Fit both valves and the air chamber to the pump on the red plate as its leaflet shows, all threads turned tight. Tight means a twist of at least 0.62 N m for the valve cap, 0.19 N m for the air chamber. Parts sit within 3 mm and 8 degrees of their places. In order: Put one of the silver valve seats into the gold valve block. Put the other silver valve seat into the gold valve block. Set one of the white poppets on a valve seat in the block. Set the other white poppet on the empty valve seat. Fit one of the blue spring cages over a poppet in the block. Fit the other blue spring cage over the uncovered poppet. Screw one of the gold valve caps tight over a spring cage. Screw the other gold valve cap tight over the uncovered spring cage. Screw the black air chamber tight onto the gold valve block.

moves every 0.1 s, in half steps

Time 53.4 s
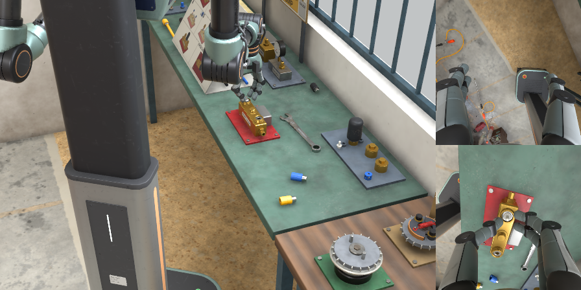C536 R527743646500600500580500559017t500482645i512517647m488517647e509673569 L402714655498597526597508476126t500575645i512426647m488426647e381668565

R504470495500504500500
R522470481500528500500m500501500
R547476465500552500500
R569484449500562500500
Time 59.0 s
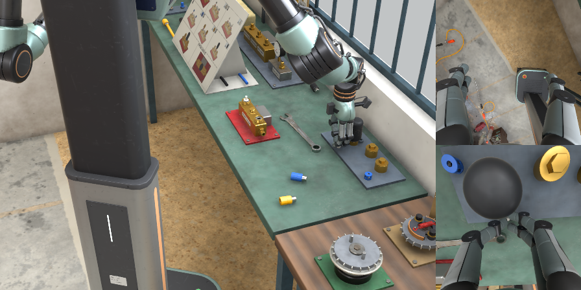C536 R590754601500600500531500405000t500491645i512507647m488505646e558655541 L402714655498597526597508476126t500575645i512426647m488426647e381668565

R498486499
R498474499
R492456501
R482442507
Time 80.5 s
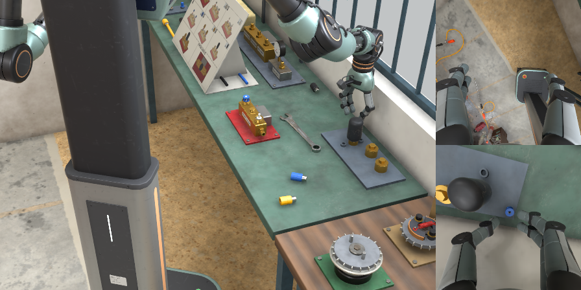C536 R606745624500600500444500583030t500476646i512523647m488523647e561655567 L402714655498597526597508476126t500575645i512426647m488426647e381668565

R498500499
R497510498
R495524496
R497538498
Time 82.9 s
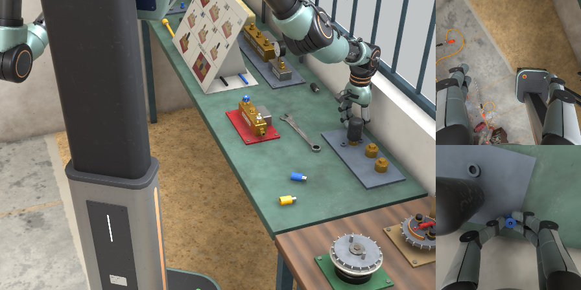C536 R605756624500600500444500583010t500487646i512514647m488515647e558656575 L402714655498597526597508476126t500575645i512426647m488426647e381668565

R498474499
R500458497
R498444496
R491428498500502500500
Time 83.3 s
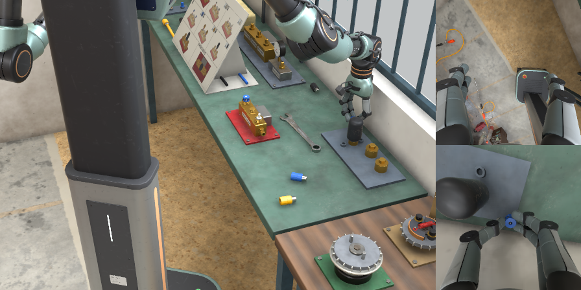C536 R605750624500600500444500583010t500487646i512514647m488515647e560656568 L402714655498597526597508476126t500575645i512426647m488426647e381668565

R478420499500506500500
R448442498500508500500
R420470497500506500500
R404488497502506501500
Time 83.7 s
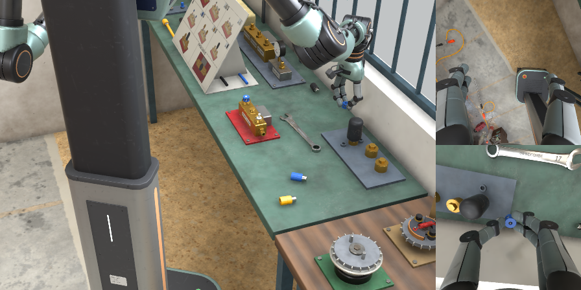C536 R598737624501600500447501585010t500487646i512514647m488515647e561655556 L402714655498597526597508476126t500575645i512426647m488426647e381668565

R398496498500508503500
R398498498499508502500
R401498498500506500500
R401498498500506500500
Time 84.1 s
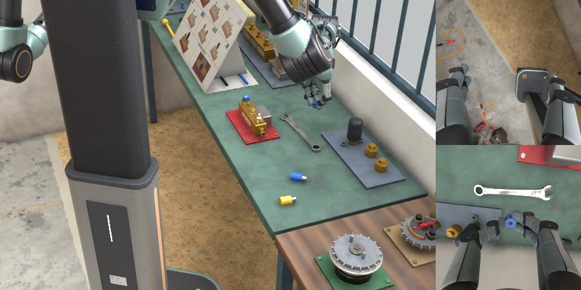C536 R574736624500600500452500588010t500487646i512514647m488515647e553660549 L402714655498597526597508476126t500575645i512426647m488426647e381668565

R401500498499506502500
R398500498502508501500
R401498498500508500500
R410498497499506502500
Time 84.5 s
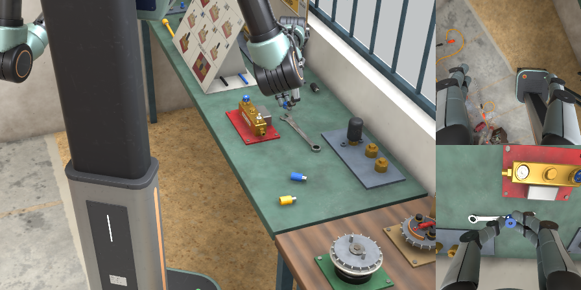C536 R552736623500600500457500590010t500487646i512514647m488515647e537667546 L402714655498597526597508476126t500575645i512426647m488426647e381668565

R421498498500506500500t500505498m500494498
R438498498500506500500
R456498499
R476500499500502500500
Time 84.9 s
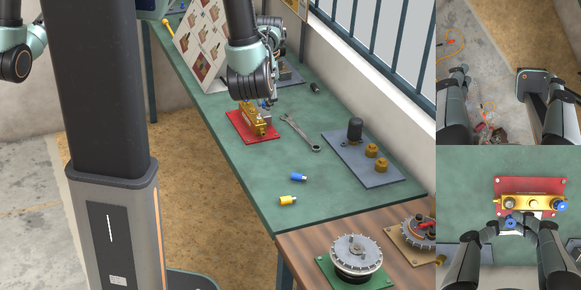C536 R539736623500600500461500592010t500487646i512514647m488515647e523671545 L402714655498597526597508476126t500575645i512426647m488426647e381668565

R491500498500502500500
hold
hold
hold
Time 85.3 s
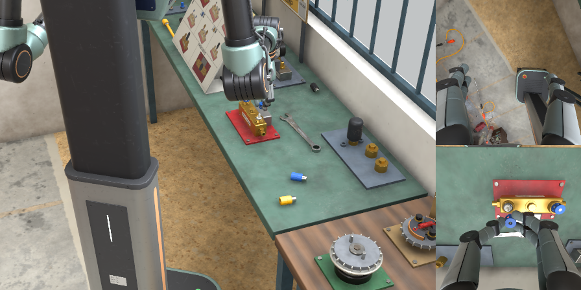C536 R537736623500600500462500592010t500487646i512514647m488515647e521671545 L402714655498597526597508476126t500575645i512426647m488426647e381668565

hold
R498498499
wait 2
R490502493
R482506487
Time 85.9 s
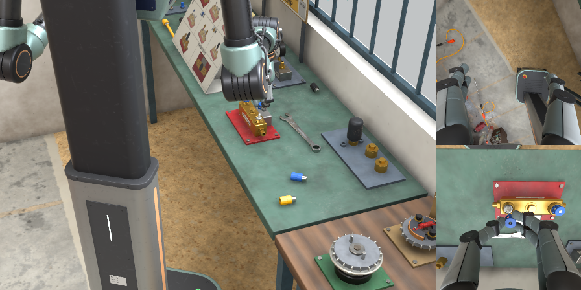C536 R536736623500600500462500592010t500487646i512514647m488515647e521671545 L402714655498597526597508476126t500575645i512426647m488426647e381668565

R482508487
R489510492
R495516496
R500520497
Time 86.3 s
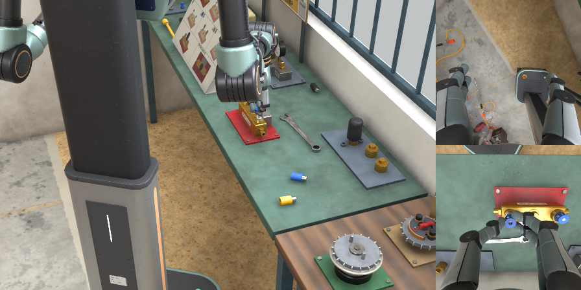C536 R534739621500600500462500592010t500487646i512514647m488515647e518671544 L402714655498597526597508476126t500575645i512426647m488426647e381668565

R500518500
R500514500
R500508500
R501504498
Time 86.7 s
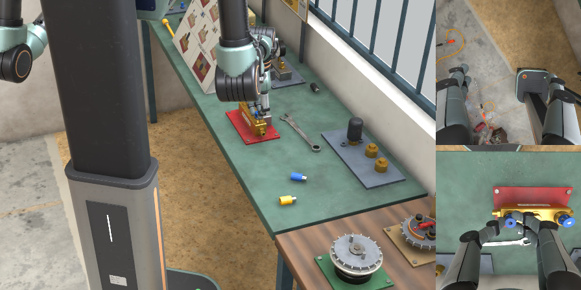C536 R534742621500600500462500592010t500487646i512514647m488515647e517671544 L402714655498597526597508476126t500575645i512426647m488426647e381668565

R501502498
R501502498
R500502500
Rt500503499i500498499m500495498
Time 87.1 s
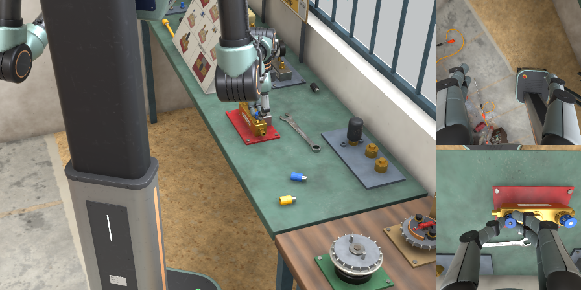C536 R534743621500600500462500592010t500487646i512514647m488515647e517671545 L402714655498597526597508476126t500575645i512426647m488426647e381668565

Rt500501500i500499500m500498500
Rt500499500i500501500m500501500
Rt500498500i500502500m500503500
Rt500497500i500504500m500504500
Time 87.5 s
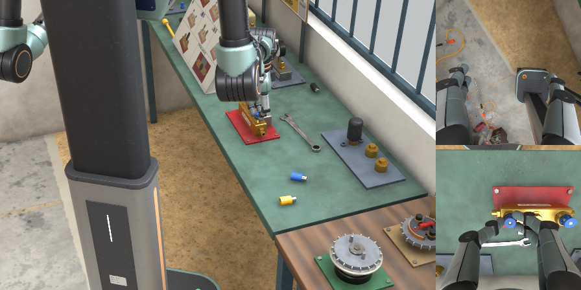C536 R534743621500600500462500592014t500485646i512515647m488517647e517671545 L402714655498597526597508476126t500575645i512426647m488426647e381668565

Rt500496500i500505500m500505500
Rt500493500i500506500m500506500
Rt500494499i500504500m500502499
hold
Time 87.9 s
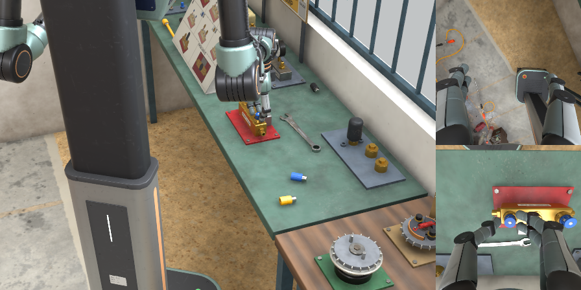C536 R534743621500600500462500592025t500479646i512520647m488522647e517671545 L402714655498597526597508476126t500575645i512426647m488426647e381668565

hold
hold
hold
R500486497t500496500i500504500m500504500
R502472497500498500500t500490500i500510500m500510500
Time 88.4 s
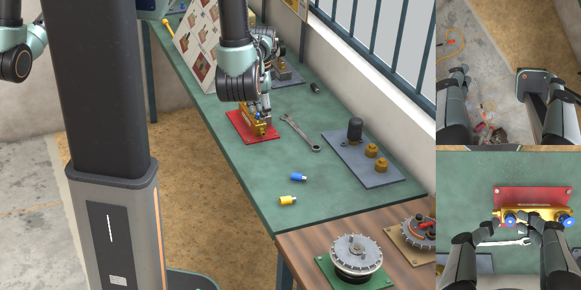C536 R534741621500600500462500592030t500476645i512523647m488523646e517671544 L402714655498597526597508476126t500575645i512426647m488426647e381668565

R522470487500490500500t500491500
R545476474500484500500
R566486462500480500500
R582492455500478500500
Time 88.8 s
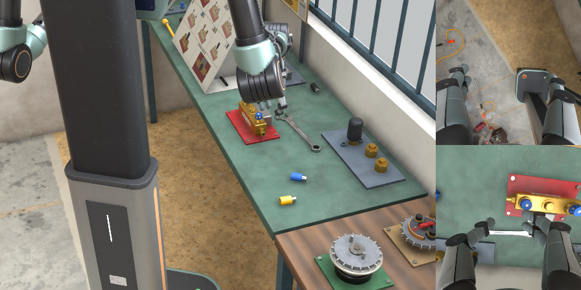C536 R545737615500600500450500587045t500468645i512531647m488531646e529667539 L402714655498597526597508476126t500575645i512426647m488426647e381668565

R589496449500478500500
R586498453502480501500
R586498453502480501500
R588498451500478500500
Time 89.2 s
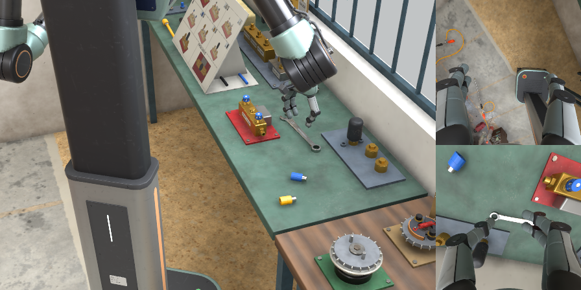C536 R565737605500600500437500578046t500468645i512531647m488531646e553653531 L402714655498597526597508476126t500575645i512426647m488426647e381668565

R585498451500478500500
R588498451500478500500
R586498453500480500500
R585498451500480500500
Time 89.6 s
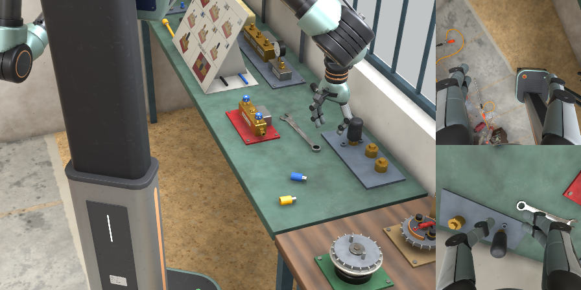C536 R584737594499600500425499566046t500468645i512531647m488531646e569637529 L402714655498597526597508476126t500575645i512426647m488426647e381668565

R585498451500480500500
R588498451501478498500
R586500453501478498500
R583502453498478499500
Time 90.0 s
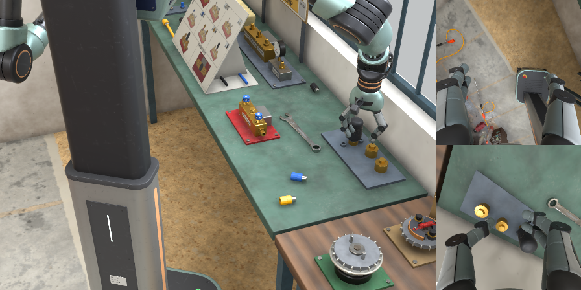C536 R601737585499600501416499555046t500468645i512531647m488531646e576626531 L402714655498597526597508476126t500575645i512426647m488426647e381668565

R575510457498480499500
R562520464501480498500
R542528474500480500500
R521528486498484499500
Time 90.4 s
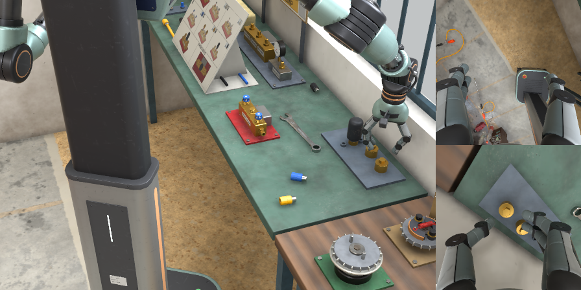C536 R616742578499600500409499541046t500468645i512531647m488531646e575631533 L402714655498597526597508476126t500575645i512426647m488426647e381668565

R506518495500492497500
hold
R497500500500498500500
hold
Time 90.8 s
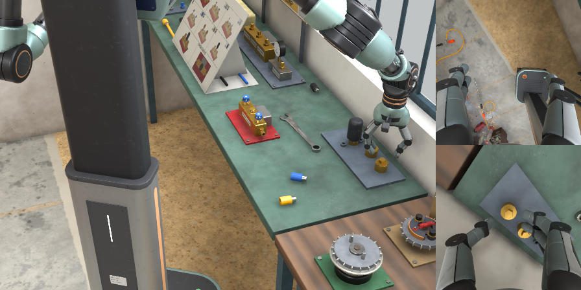C536 R617744577499600500407499538046t500468645i512531647m488531646e573635534 L402714655498597526597508476126t500575645i512426647m488426647e381668565

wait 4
R497496500
hold
R496496499
hold
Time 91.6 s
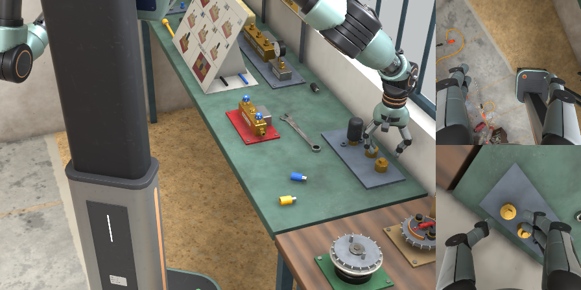C536 R616744577499600500407499538046t500468645i512531647m488531646e573635534 L402714655498597526597508476126t500575645i512426647m488426647e381668565

hold
hold
R497510498
R498526496
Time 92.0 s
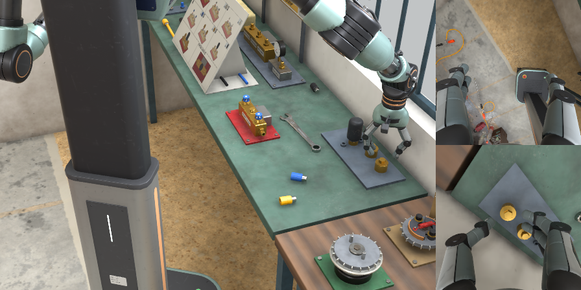C536 R616745577499600500407499538046t500468645i512531647m488531646e572636534 L402714655498597526597508476126t500575645i512426647m488426647e381668565

R499540494
R497546498
R496534499
R497520500
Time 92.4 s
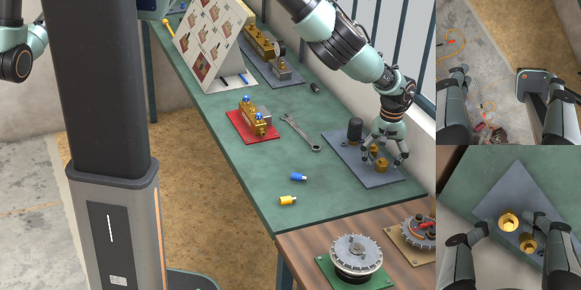C536 R616754576499600500407499538046t500468645i512531647m488531646e568645539 L402714655498597526597508476126t500575645i512426647m488426647e381668565

hold
hold
hold
R498498499t500504500i500495500m500496500
Rt500505500
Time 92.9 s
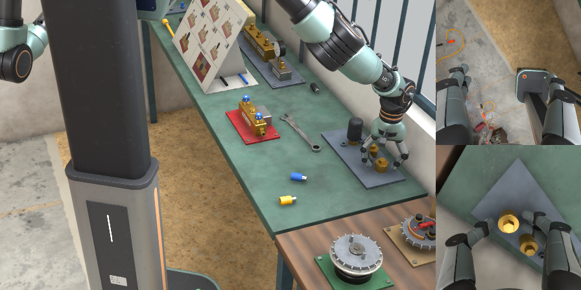C536 R616755576499600500407499538046t500468645i512531647m488531646e567646540 L402714655498597526597508476126t500575645i512426647m488426647e381668565

Rt500505500i500494500m500495500
Rt500505500i500494500m500496500
Rt500505500i500494500m500496500
Rt500505500i500494500m500496500
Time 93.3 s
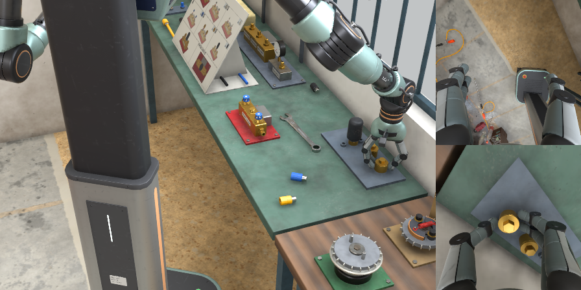C536 R616755576499600500407499538032t500475646i512523647m488525646e567646540 L402714655498597526597508476126t500575645i512426647m488426647e381668565

Rt500501500i500494500m500496500
Rt500499500i500499500m500496501
Rm500496500
Rt500504499i500496499m500499500
Rt500511497i500491497m500496498
Rt500512497i500491497m500495498
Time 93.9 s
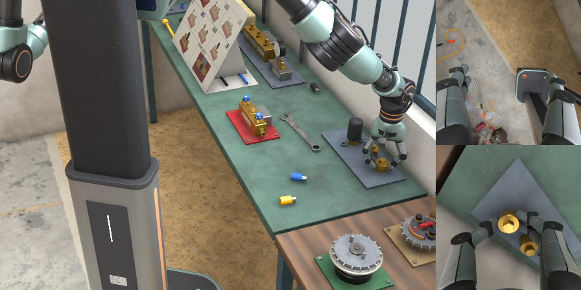C536 R616755576499600500407499538027t500476645i512520647m488522647e567646540 L402714655498597526597508476126t500575645i512426647m488426647e381668565

Rt500512496i500490497m500493497
Ri500490497m500492497
hold
Rm500492498
hold
R497496500
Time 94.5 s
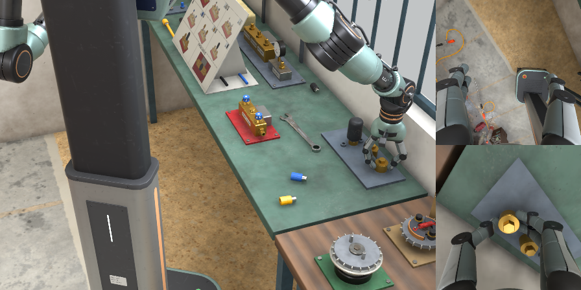C536 R616755576499600500407499538026t500477645i512520647m488521646e567646540 L402714655498597526597508476126t500575645i512426647m488426647e381668565

R498486499
R498472499501502498500
R496454502501506498500
R490442507500512500500
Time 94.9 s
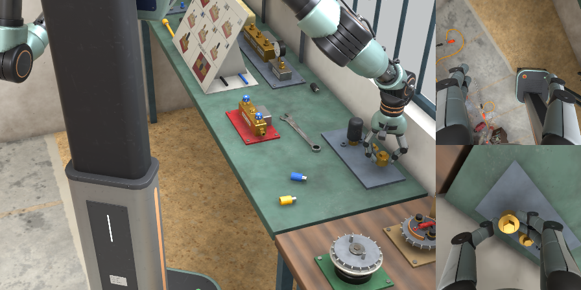C536 R616748577500600500409500541026t500477645i512520647m488521646e570641536 L402714655498597526597508476126t500575645i512426647m488426647e381668565

R474432518500514500500t500513496i500489496m500491497
R452428534500514500500t500514495i500487496m500490497
R432446549499512502500t500516494i500486495m500488496
R421466561500514503500
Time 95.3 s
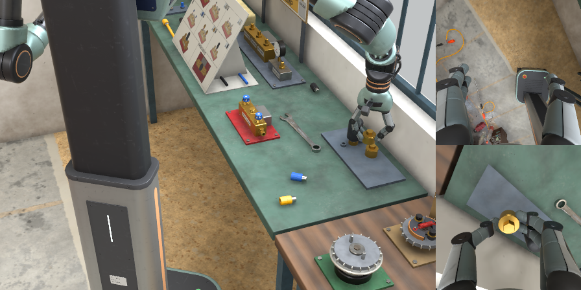C536 R605736585500600500413500550026t500477645i512520647m488521646e577626532 L402714655498597526597508476126t500575645i512426647m488426647e381668565

R418482561502514501500
R416492564500514500500
R415496566500514500500
R415496566500514500500
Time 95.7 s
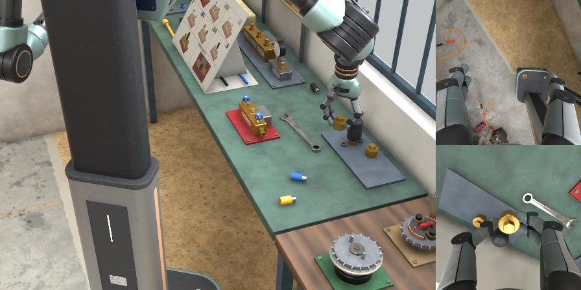C536 R589735598500600500419500558026t500477645i512520647m488521646e571635532 L402714655498597526597508476126t500575645i512426647m488426647e381668565

R416498564500514500500
R415498566502514501500
R415498566502512501500
R416498564500512500500
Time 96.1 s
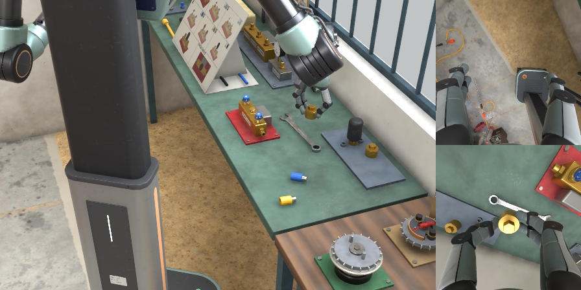C536 R571735612500600500425500566026t500477645i512520647m488521646e557653537 L402714655498597526597508476126t500575645i512426647m488426647e381668565

R413498565500514500500
R414496563500514500500
R415496566500514500500
R416498564500514500500
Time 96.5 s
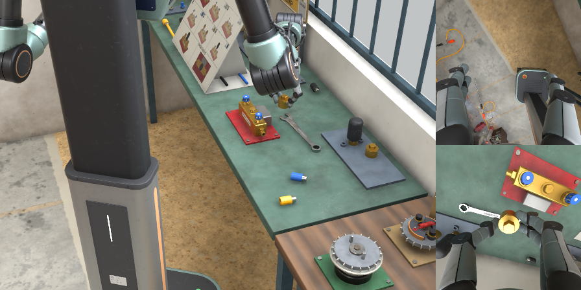C536 R552735626500600500432500574026t500477645i512520647m488521646e537668548 L402714655498597526597508476126t500575645i512426647m488426647e381668565

R413498565500512500500
R417498563500512500500
R424498558500514500500
R431498551500514500500
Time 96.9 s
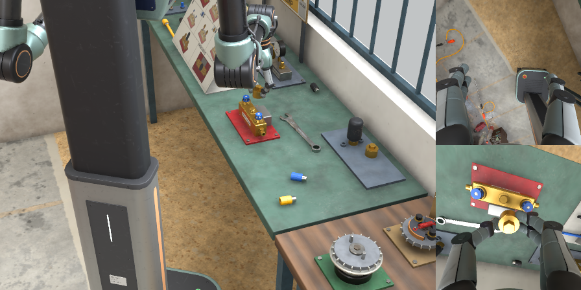C536 R532735641500600500441500581026t500477645i512520647m488521646e516673563 L402714655498597526597508476126t500575645i512426647m488426647e381668565

R448498538501512498500
R462498527501510498500
R479496514
R493498502
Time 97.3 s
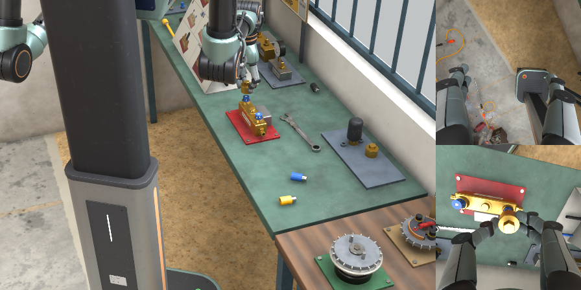C536 R525734647501600500446500584026t500477645i512520647m488521646e507673569 L402714655498597526597508476126t500575645i512426647m488426647e381668565

hold
hold
hold
hold
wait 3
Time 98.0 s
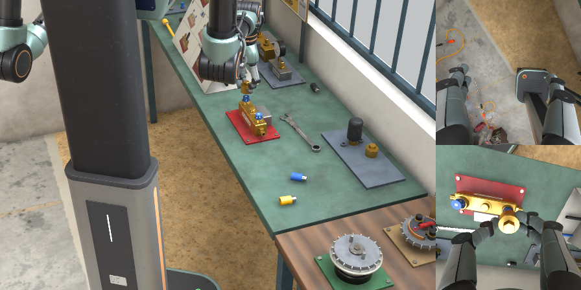C536 R525735647500600500446500584026t500477645i512520647m488521646e507673569 L402714655498597526597508476126t500575645i512426647m488426647e381668565

R502498497
hold
R500498497
hold
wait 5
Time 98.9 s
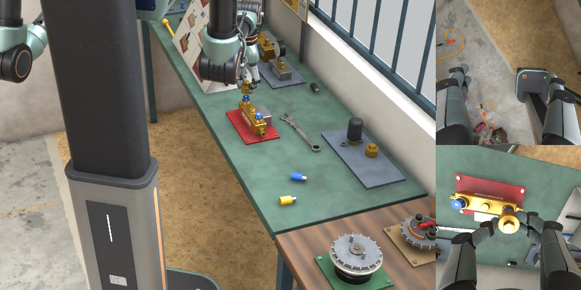C536 R526735647500600500446500584026t500477645i512520647m488521646e507673569 L402714655498597526597508476126t500575645i512426647m488426647e381668565

R498508496
R499518494
R499520494
R500518497
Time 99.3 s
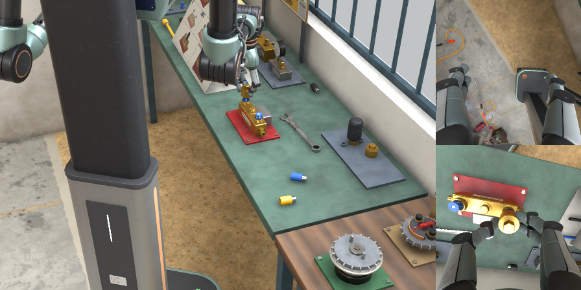C536 R525738646500600500446500584026t500477645i512520647m488521646e507673569 L402714655498597526597508476126t500575645i512426647m488426647e381668565

R500516497
R501512498502500501500
R501510498
R501508498500500500500
